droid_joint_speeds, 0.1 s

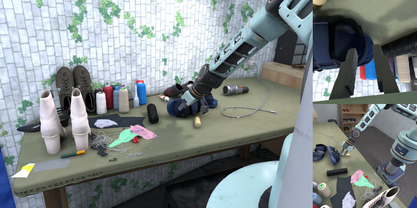R joints 40 73 34 76 -13 7 -51, 780 -183 57, 62 17 -77, -41 90 -13, 22. Torso joints 125. Camera -83 272 450, 87 -34 -36, -36 -93 1

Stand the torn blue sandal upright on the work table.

[-0.08, 0.18, 0.00, -0.23, -0.02, 0.04, -0.02, 0.72, 0.000]
